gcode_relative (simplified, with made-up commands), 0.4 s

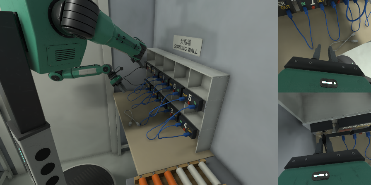R 772 31 266, 46 -32 -83, -56 -83 1, 12. L 501 -16 141, 26 -59 -77, -91 -41 1, 26. Base. Camera -240 -762 605, 71 57 -42, 63 -77 1

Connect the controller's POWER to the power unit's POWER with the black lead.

T1 G91 G1 X5.0 Y-2.9 Z-1.6 A0.0 B0.0 C0.0 S0.0
